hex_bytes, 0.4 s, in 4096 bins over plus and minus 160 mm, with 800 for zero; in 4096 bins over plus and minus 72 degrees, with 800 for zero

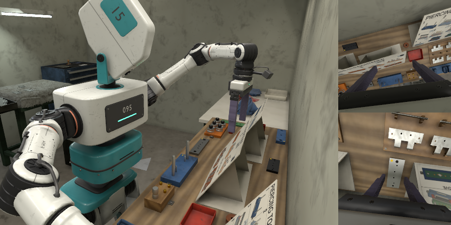R 43 633 215, 19 98 -9, 43 0 90, 68. L 263 330 844, 0 100 0, -52 0 -85, 128. Base. Camera 687, 1 33 94, 100 -2 0

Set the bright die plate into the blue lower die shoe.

85C8029B280A7F97FE77D800800800800800800000800800800
